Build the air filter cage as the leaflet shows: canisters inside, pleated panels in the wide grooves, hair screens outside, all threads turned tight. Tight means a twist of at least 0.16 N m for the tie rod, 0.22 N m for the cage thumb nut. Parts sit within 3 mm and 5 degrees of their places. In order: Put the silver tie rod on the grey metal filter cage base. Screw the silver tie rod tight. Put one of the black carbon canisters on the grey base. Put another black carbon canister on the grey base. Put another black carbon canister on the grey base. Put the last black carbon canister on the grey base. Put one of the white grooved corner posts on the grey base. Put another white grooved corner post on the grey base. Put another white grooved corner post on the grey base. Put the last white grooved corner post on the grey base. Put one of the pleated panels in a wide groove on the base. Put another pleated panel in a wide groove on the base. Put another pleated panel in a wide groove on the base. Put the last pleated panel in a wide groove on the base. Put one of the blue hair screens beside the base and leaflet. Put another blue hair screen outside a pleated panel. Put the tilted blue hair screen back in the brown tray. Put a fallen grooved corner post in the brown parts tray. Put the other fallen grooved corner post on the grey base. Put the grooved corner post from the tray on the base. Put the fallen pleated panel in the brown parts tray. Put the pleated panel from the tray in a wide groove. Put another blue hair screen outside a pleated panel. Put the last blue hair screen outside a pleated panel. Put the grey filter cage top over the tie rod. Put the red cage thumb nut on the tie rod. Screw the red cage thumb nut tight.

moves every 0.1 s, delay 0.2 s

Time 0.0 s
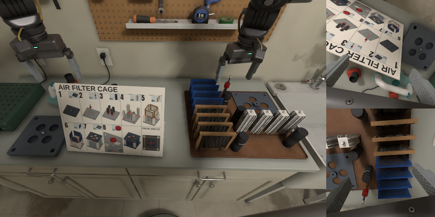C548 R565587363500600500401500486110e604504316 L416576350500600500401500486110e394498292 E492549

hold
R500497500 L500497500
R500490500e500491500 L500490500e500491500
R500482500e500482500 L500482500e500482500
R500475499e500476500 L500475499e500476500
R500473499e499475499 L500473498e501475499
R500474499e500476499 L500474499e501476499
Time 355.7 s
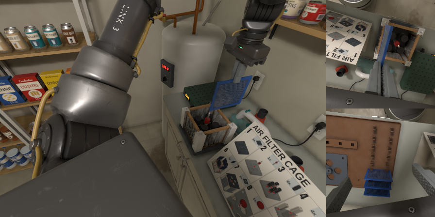C543 R617589193500600500441500581110e615513132 L562571359500600500470500595003e500495351 E554543

R500500498
hold
hold
hold
hold
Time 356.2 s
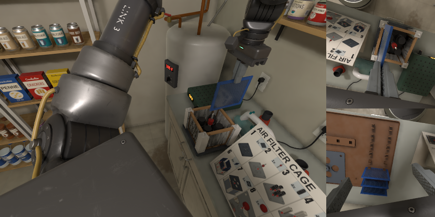C543 R617589193500600500441500581110e615514133 L562571359500600500470500595003e500495352 E554543

L503511499500501500500
L507523496500502500500
L511538494500503500500
L513548494
L510553495500502500500e515528512
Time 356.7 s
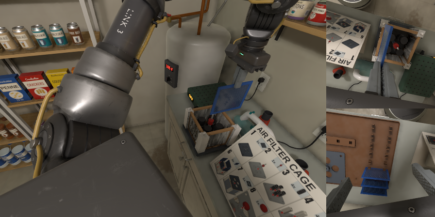C543 R617589193500600500441500581110e615514133 L565579358500600500472500596003e503499354 E554543

L505548498e511525511
L501536499e506520509
L499524499e503514506
L499511500
L500503500
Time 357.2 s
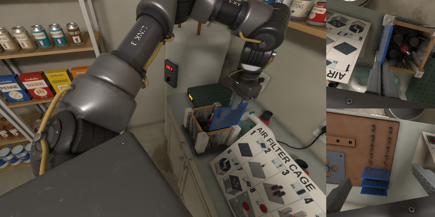C543 R617589193500600500441500581110e615514132 L567601356500600500474500597003e508511358 E554543

hold
hold
hold
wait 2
L500501499500499500500
L500503499
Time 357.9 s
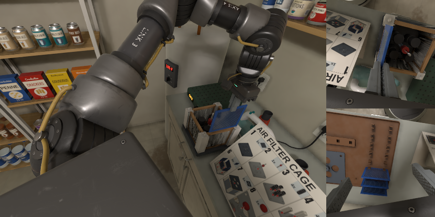C543 R617589193500600500441500581110e615513132 L568602357500600500474500597003e508511359 E554543

L500505499
L500505500
L500504500
L499504500
L499503500
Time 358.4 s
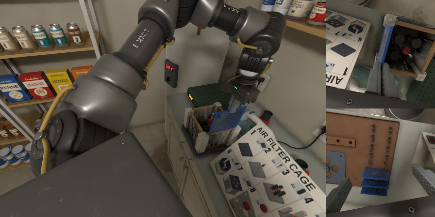C543 R617589193500600500441500581110e615513132 L568604356500600500473500596003e509513359 E554543

hold
L500500500
hold
L500500500
L500502500
L500512500
L500525500e503522509
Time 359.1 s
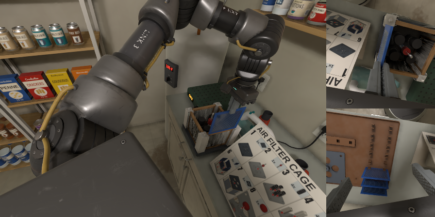C543 R617589193500600500441500581110e615513132 L568605356500600500473500596003e509514359 E554543

L499535500
L499542501
L500545502
L500543501
L500539500
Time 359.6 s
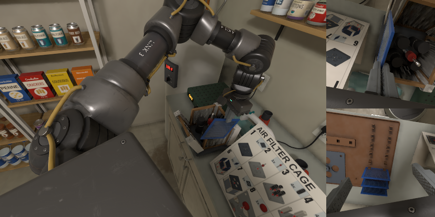C543 R617589193500600500441500581110e615513132 L567622356500600500473500596003e512526363 E554543

L500533499
L500524499
L500513500
L499506500
hold
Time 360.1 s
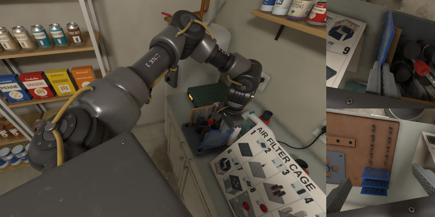C543 R617589193500600500441500581110e615513132 L568637357500600500473500596003e515537365 E554543

hold
hold
hold
hold
hold
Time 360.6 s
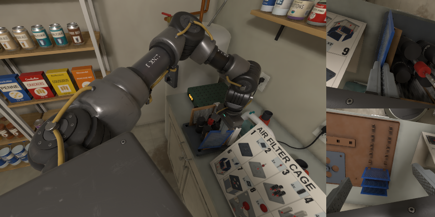C543 R617589193500600500441500581110e615514133 L568637357500600501473500596003e515537365 E554543

L500500500500500500500
hold
hold
hold
hold
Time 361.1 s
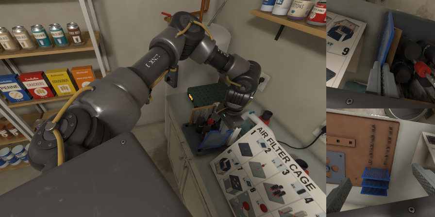C543 R617589193500600500441500581110e615513132 L567637356500600500473500596003e514537365 E554543

hold
hold
hold
hold
L500500500500500500510
L500500500500500500509
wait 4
L500496500
L500487500
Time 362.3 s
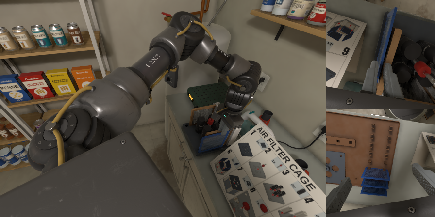C543 R617589193500600500441500581110e615513132 L568637356500600501473500596012e514537365 E554543

L500474500499501500500
L499459500499504500500
L499448500500508500528
L499443500500514501500e491460491
L499446505500520501500e492461489
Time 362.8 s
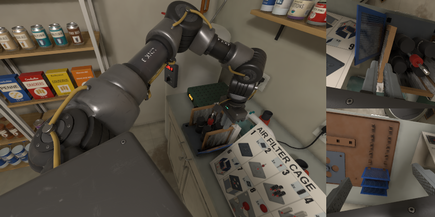C543 R617589193500600500441500581110e615513132 L568621356501600500479500598012e511527364 E554543

L499454516500523501500e492468490
L499467525500521500500
L498482526500517500500
L498494521500511501500
L499499511500505501500
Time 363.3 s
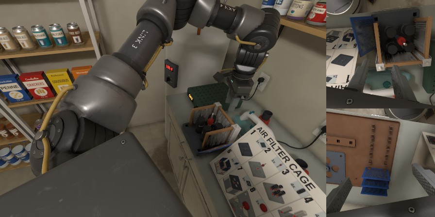C543 R617589193500600500441500581110e615513133 L567601365500600500513500599040e507513361 E554543

L500500503500502500500
hold
hold
hold
B500500497
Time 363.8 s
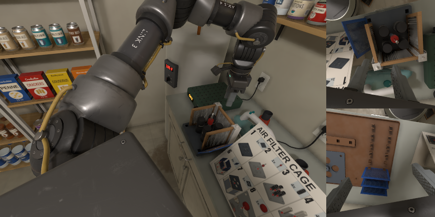C543 R617589193500600500441500581110e615513133 L567600367500600500518500598040e507513361 E554543

B500500490
B500500480
R500500498 L501499498 B500500471
L502499497 B500500463
B500500456
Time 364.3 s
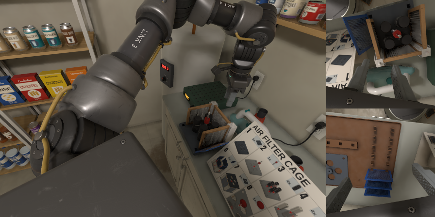C543 R617589193500600500441500581110e615513132 L567601367500600499518501598040e507513360 E554543

R500500499 B500500449
R500500499 L500500500 B500500442
B500500437
B500500431
B500500426
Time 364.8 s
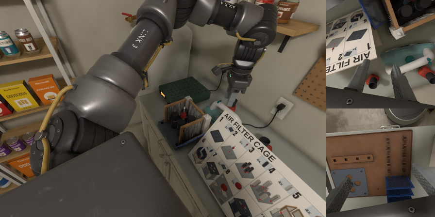C543 R617589193500600500441500581110e615514132 L567601367500600499518501598040e508513360 E554543

L501499498 B500500424
R499500499 B500500421
B500500420
L499500500 B500500419
B500500419
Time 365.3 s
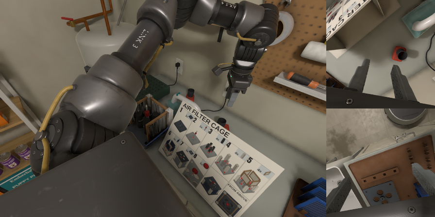C543 R617589192500600500441500581110e615514132 L567600367500600500518500598040e508513360 E554543

B500500418
B500500422
B500500424
B500500428
B500500433
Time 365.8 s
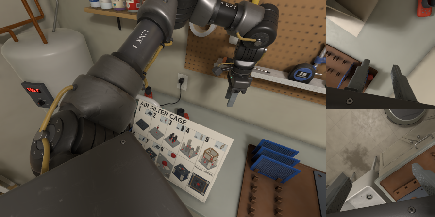C543 R617589193500600500441500581110e615514132 L567601367500600500518500598040e508513360 E554543

B500500438
L499500501 B500500445
B500500452
R500500501 L499500501 B500500460
L498500501 B500500467
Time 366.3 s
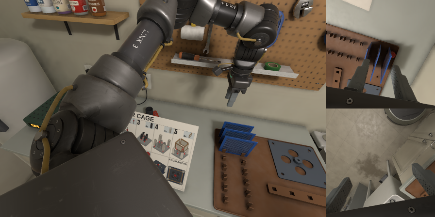C543 R617589193500600500441500581110e615514132 L567600367500600500518500598040e508513360 E554543

B500500475
R499499501 B500500484
R499499502 L498500501
hold
hold
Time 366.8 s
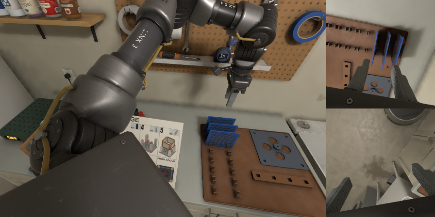C543 R617589193500600500441500581110e615514132 L567600367500600500518500598040e507513361 E554543

L500500501
hold
hold
L498512501
L495526503500499500500
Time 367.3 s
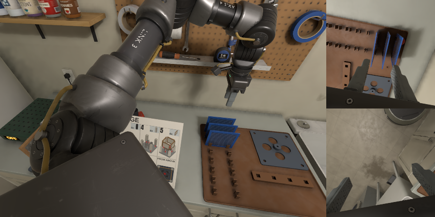C543 R617589193500600500441500581110e615513132 L567600367500600500518500598040e507513360 E554543

L491541505500498500500
L490548506500498500500e496534516
L491542505500498500500e496532514
L494529504
L497514501
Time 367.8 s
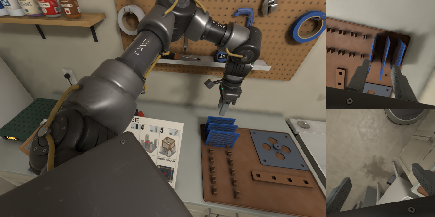C543 R617589193500600500441500581110e615513132 L563619369500600500515501599040e506526366 E554543

hold
hold
hold
hold
L507507503500500500486
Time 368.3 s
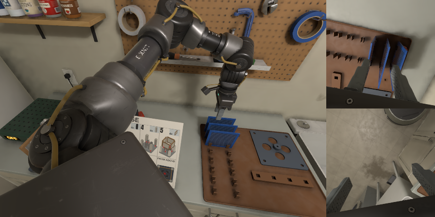C543 R617589193500600500441500581110e615514132 L562623370500600500515500599040e506529368 E554543

L516515504
L526524505501499500500
L532530506e531531489
L526536505
L515538504
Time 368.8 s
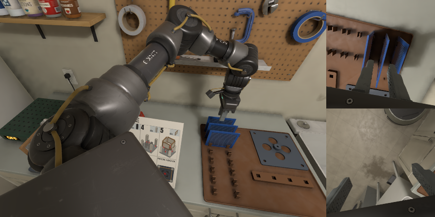C543 R617589193500600500441500581110e615513132 L572631372500600500514500599026e516537364 E554543

L506531502
L501521501
L500509500
L500503500
hold
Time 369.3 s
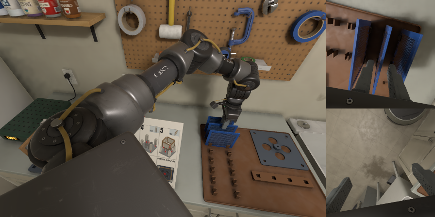C543 R617589193500600500441500581110e615513132 L576645373500600500514500599026e522547362 E554543

L500500500500500500474
hold
hold
hold
hold
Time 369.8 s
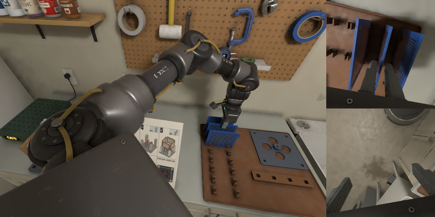C543 R617589193500600500441500581110e615513132 L576645373500600500514500599004e521548362 E554543

hold
hold
hold
L499488500
L499474500
L500457500
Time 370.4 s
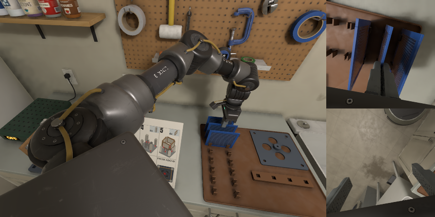C543 R617589193500600500441500581110e615513132 L575644373500600501514499599003e521547362 E554543

L500446499e493463498
L500438499e494458495
L500437499
L500436499
L499437500499502500500
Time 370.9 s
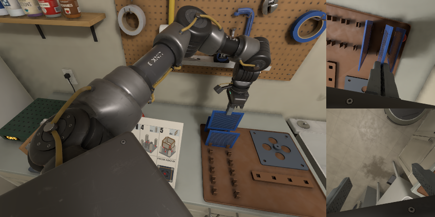C543 R617589193500600500441500581110e615513132 L576616373500600501514499599003e517529361 E554543

L496437503500510500500e495455483
L491438506500518501500e493453480
L481441511500525501500e486457484
L473447517500529500500e479464490
L462459525500531500500
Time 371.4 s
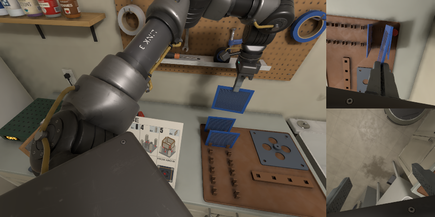C543 R617589193500600500441500581110e615514132 L572585375500600500536500593003e513508354 E554543

L455471531500532500500
L452483533499532501500
L454491530500530501500
L464496523500524500500
L476499515500518500500
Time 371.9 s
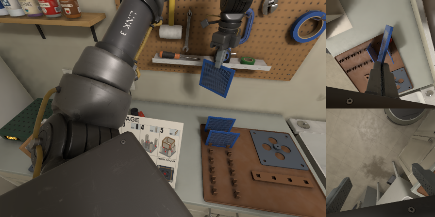C543 R617589193500600500441500581110e615514132 L550571389500600499579500561003e497497354 E554543

L488500507500510501500
hold
hold
L501500500
hold
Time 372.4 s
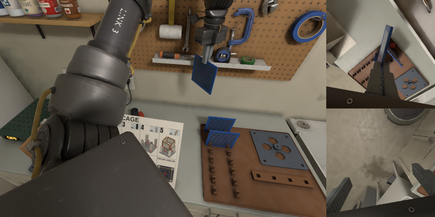C543 R617589193500600500441500581110e615513132 L544571393500600499589501547003e492497356 E554543

B500500502
B500500509
B500500519
B500500529
R499499502 L498500502 B500500538
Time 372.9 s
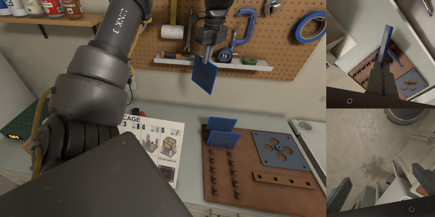C543 R617589193500600500441500581110e615514133 L544571394499600500588501547003e493497357 E554543

L497500502500500499500 B500500547
R499499502 B500500555
B500500562
L499500500 B500500567
R500500500 L499500500 B500500572
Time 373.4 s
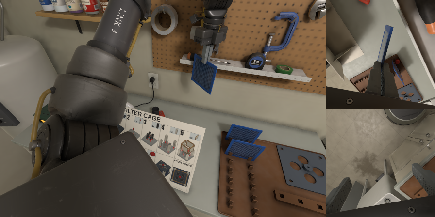C543 R617589193500600500441500581110e615513133 L543571394500600500588500547003e492497357 E554543

B500500577
B500500578
L498500500 B500500580
B500500580
R499500500 L499499500 B500500580
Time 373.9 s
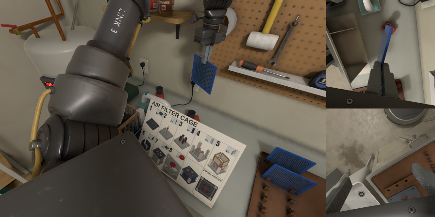C543 R617589193500600500441500581110e615513132 L543571394500600499588500547003e491497357 E554543

B500500577
B500500572
R500500499 B500500567
B500500562
B500500555
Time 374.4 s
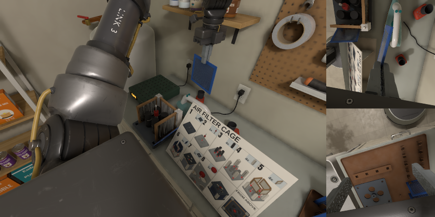C543 R617589193500600500441500581110e615513133 L543571394500600499588500547003e491497357 E554543

L501499499 B500500546
B500500538
R500500498 B500500529
L501500498 B500500520
B500500509
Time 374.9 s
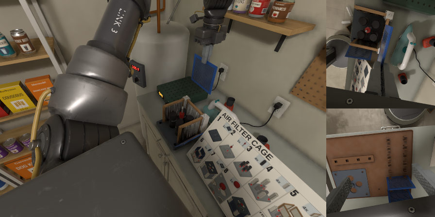C543 R617589193500600500441500581110e615513132 L543571394500600499588500547003e492497356 E554543

R500500498 L502499498
L502499499
hold
hold
hold
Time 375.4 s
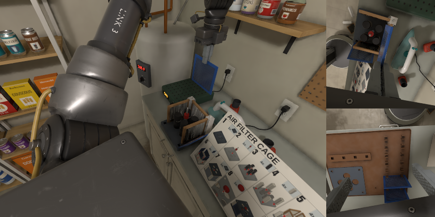C543 R617589193500600500441500581110e615514132 L544571394500600500588500547003e492497357 E554543

hold
L503508503
L508518506500501500500
L514531510500502500500
L518540513501503500500
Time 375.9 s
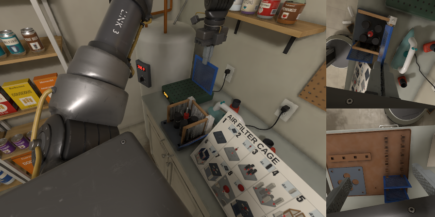C543 R617589193500600500441500581110e615514132 L545574395500600499589500546003e494499358 E554543

L517548513e517535515
L514551511e514540517
L507547506e506537517
L502542502e500528513
L500530500
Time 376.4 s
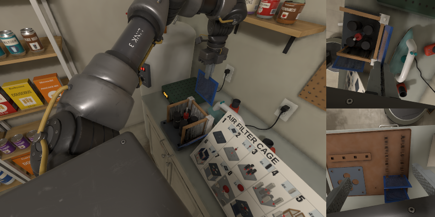C543 R617589193500600500441500581110e615514132 L552597400499600500590501544003e501516364 E554543

L499520499
L500509499
hold
hold
hold
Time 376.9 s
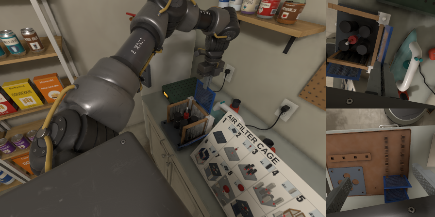C543 R617589193500600500441500581110e615513132 L552607400500600500590500544003e501522367 E554543

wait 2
L501500499
L501502499
L500504500
L500505500e499508503
L500505500e499509504
L499505500
